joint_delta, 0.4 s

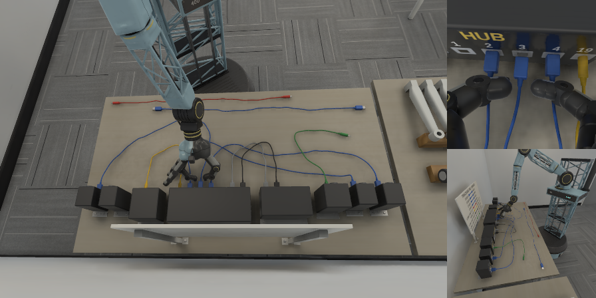R joints 46 58 16 115 8 -32 72, 690 -379 44, 58 -30 -76, -51 -86 -5, 21, tips 0 -23 158, 30 124 158, 0 21 160, -30 125 157. Torso joints 569. Base. Camera 992 -383 976, -36 14 -92, 53 85 -7

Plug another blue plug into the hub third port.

R476456513598534437507499t500500500i500502498m500499500r500500500 B500500500
